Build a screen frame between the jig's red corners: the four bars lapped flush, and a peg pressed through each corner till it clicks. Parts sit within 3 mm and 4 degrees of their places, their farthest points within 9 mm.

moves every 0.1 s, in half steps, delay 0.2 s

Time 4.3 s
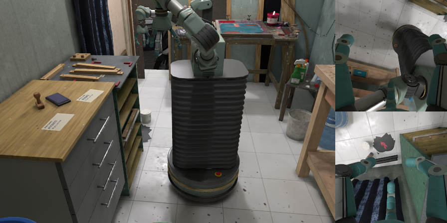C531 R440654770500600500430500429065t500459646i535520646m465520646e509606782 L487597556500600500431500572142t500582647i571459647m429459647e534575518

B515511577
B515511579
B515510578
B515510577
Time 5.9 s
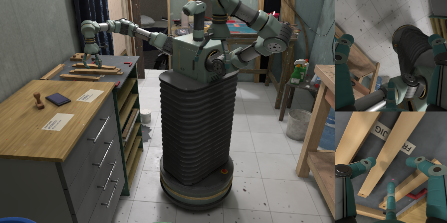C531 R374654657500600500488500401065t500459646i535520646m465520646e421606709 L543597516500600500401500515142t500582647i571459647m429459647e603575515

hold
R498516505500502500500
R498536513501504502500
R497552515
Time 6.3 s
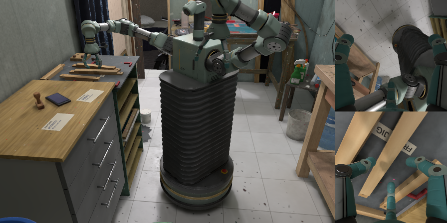C531 R374654658500600500488500401065t500459646i535520646m465520646e421606709 L543597517500600500401500515142t500582647i571459647m429459647e603575515

R499552510
R500536504
hold
hold
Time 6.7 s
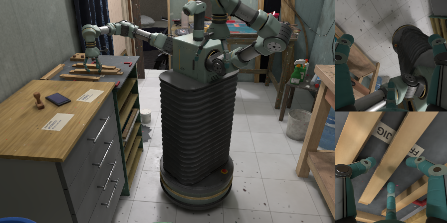C531 R373662660500600501486501401065t500459646i535520646m465520646e421610711 L543597517500600500401500515142t500582647i571459647m429459647e603575515

R504498500t500504500i497498500m503498500
Rt500512500i490494500m510494500
R503498501t500512500
Rt500505500i496498500m504498500
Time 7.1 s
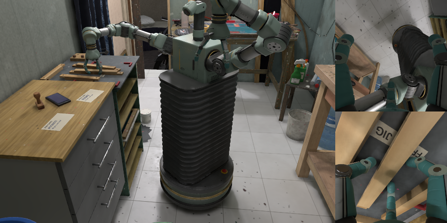C531 R373664660500600501486500401064t500460646i534520646m465520646e421611711 L543597517500600500401500515142t500582647i571459647m429459647e603575515

Rt500502499i496498499m504498499
Rt500505497i493495497m507495497
Rt500506497
Rt500509498i494494498m506495498
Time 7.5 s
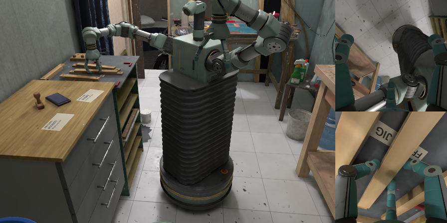C531 R373665660500600501486500401046t500469646i526516646m474516646e421611711 L543597517500600500401500515142t500582647i571459647m429459647e603575515

Ri497495499m503495499
hold
Rt500508498i498495499m502494499
Ri498494499
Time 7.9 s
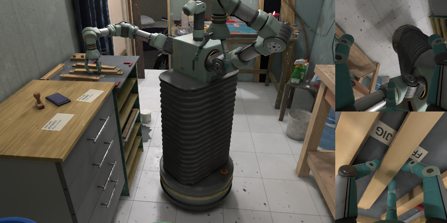C531 R373665660500600501486500401040t500469646i522515645m478515645e421611711 L543597517500600500401500515142t500582647i571459647m429459647e603575515

R503494501
R503476501500498500500
R509456500500492500500i499494499m501494499
R530444497498472501500
R554444495500448500500
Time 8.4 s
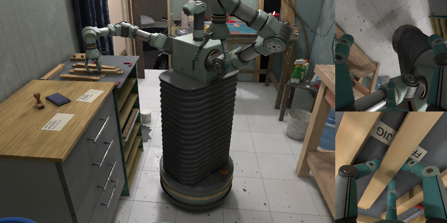C531 R373663660500600501487501401040t500469647i522514645m478514645e421611711 L543597517500600500401500515142t500582647i571459647m429459647e603575515

R573460496500428500500
R579476495500420500500i500494499m500493499
R582488496499416498500
R580494497499416498500i495496498m505496498
